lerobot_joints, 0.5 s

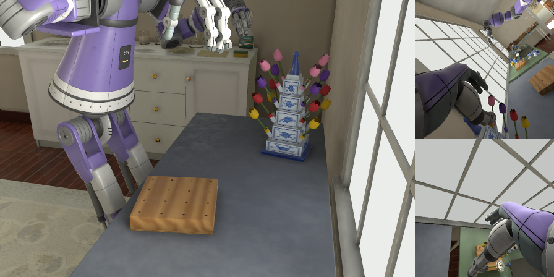R joints 105 64 -53 84 -115 92 -154, 538 -430 526, 0 0 -100, 97 -26 0, 96, tips 15 -12 123, 21 106 124, 4 106 125, -13 107 122. L joints -18 43 63 118 126 -83 -67, 278 363 394, 45 -39 -81, -36 75 -56, 51, tips 15 -14 124, 24 -80 125, 6 -80 125, -10 -40 66. Torso joints 495. Base. Camera 836 -944 622, -43 81 -40, 88 47 1
{"right_j1.pos": 104.9, "right_j2.pos": 63.8, "right_j3.pos": -52.6, "right_j4.pos": 83.7, "right_j5.pos": -114.9, "right_j6.pos": 92.4, "right_j7.pos": -153.8, "right_grip.pos": 100, "right_thumb_x.pos": 14.9, "right_thumb_y.pos": -12.0, "right_thumb_z.pos": 123.1, "right_index_x.pos": 21.1, "right_index_y.pos": 105.6, "right_index_z.pos": 124.2, "right_middle_x.pos": 3.9, "right_middle_y.pos": 106.3, "right_middle_z.pos": 125.3, "right_ring_x.pos": -12.5, "right_ring_y.pos": 106.7, "right_ring_z.pos": 121.6, "left_j1.pos": -17.7, "left_j2.pos": 42.6, "left_j3.pos": 63.4, "left_j4.pos": 118.1, "left_j5.pos": 125.8, "left_j6.pos": -82.9, "left_j7.pos": -67.2, "left_grip.pos": 53, "left_thumb_x.pos": 15.1, "left_thumb_y.pos": -14.2, "left_thumb_z.pos": 124.0, "left_index_x.pos": 24.1, "left_index_y.pos": -79.9, "left_index_z.pos": 125.1, "left_middle_x.pos": 6.0, "left_middle_y.pos": -80.1, "left_middle_z.pos": 125.1, "left_ring_x.pos": -9.9, "left_ring_y.pos": -40.2, "left_ring_z.pos": 65.7, "t1.pos": 494.8, "forward.pos": 0.0, "left.pos": 0.0, "turn_left.pos": 0.0}

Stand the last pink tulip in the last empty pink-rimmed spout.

{"right_j1.pos": 104.9, "right_j2.pos": 63.7, "right_j3.pos": -52.6, "right_j4.pos": 83.7, "right_j5.pos": -114.9, "right_j6.pos": 92.4, "right_j7.pos": -153.8, "right_grip.pos": 100, "right_thumb_x.pos": 14.9, "right_thumb_y.pos": -12.0, "right_thumb_z.pos": 123.1, "right_index_x.pos": 21.1, "right_index_y.pos": 105.6, "right_index_z.pos": 124.2, "right_middle_x.pos": 3.9, "right_middle_y.pos": 106.3, "right_middle_z.pos": 125.3, "right_ring_x.pos": -12.6, "right_ring_y.pos": 106.7, "right_ring_z.pos": 121.6, "left_j1.pos": -21.2, "left_j2.pos": 34.5, "left_j3.pos": 68.3, "left_j4.pos": 130.5, "left_j5.pos": 126.8, "left_j6.pos": -82.9, "left_j7.pos": -62.3, "left_grip.pos": 58, "left_thumb_x.pos": 15.2, "left_thumb_y.pos": -11.3, "left_thumb_z.pos": 124.2, "left_index_x.pos": 24.1, "left_index_y.pos": -82.5, "left_index_z.pos": 124.9, "left_middle_x.pos": 6.2, "left_middle_y.pos": -82.3, "left_middle_z.pos": 125.0, "left_ring_x.pos": -9.9, "left_ring_y.pos": -40.2, "left_ring_z.pos": 65.8, "t1.pos": 494.9, "forward.pos": 0.0, "left.pos": -0.1, "turn_left.pos": 0.0}
